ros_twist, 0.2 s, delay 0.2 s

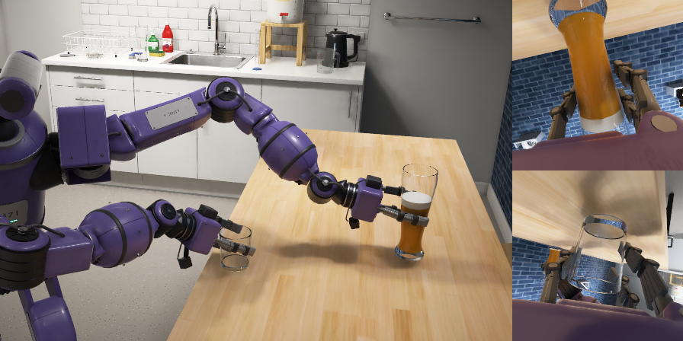R 329 480 976, 0 87 -49, -100 0 0, 73. L 548 865 1053, 63 75 -21, -76 64 0, 69. Camera 1446 -234 1680, -77 52 -36, 55 83 2

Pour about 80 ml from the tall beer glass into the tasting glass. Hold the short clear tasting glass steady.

right_twist: {linear: {x: 0.000, y: 0.000, z: 0.000}, angular: {x: 0.00, y: 0.00, z: 0.00}}
right_gripper: {position: 0.054}
left_twist: {linear: {x: 0.002, y: -0.003, z: 0.004}, angular: {x: 0.00, y: 0.00, z: 0.00}}
left_gripper: {position: 0.050}
